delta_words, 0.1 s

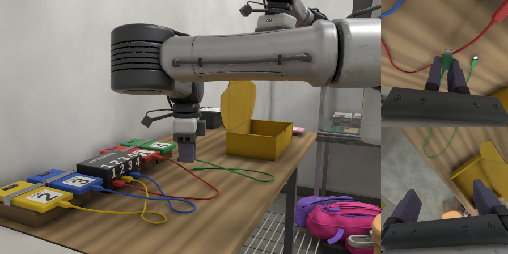R 214 16 976, -19 97 -13, -57 0 82, 94. L -11 267 870, 0 100 0, 13 0 99, 16. Base. Camera 330, 0 21 98, 100 1 0

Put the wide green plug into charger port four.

R right 0 L left 35 down 4 near 8 cw 8 close 15 B500500500
